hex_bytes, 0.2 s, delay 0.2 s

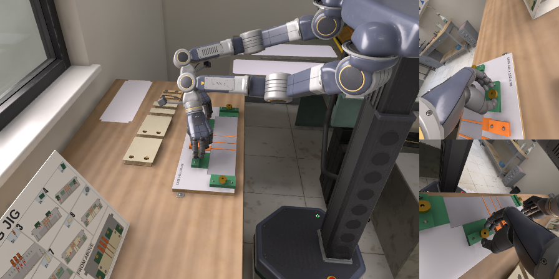R -23 699 1098, 1 100 0, 59 0 -81, 27, tips 15 26 124, 24 68 126, 6 68 125, -10 40 66, -21 39 60. L -43 704 873, 0 100 -1, -33 1 94, 27, tips 15 -25 124, 24 -68 125, 6 -68 125, -10 -40 66, -22 -39 60. Base. Camera 1578, 0 60 80, 100 -1 0

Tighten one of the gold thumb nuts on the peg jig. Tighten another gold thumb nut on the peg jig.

8018038427FF80A711B898008008008008008008008008008008008008008008008007FC8077FB7FE7EAB7B800800800800800800800800800800800800800800800800800800
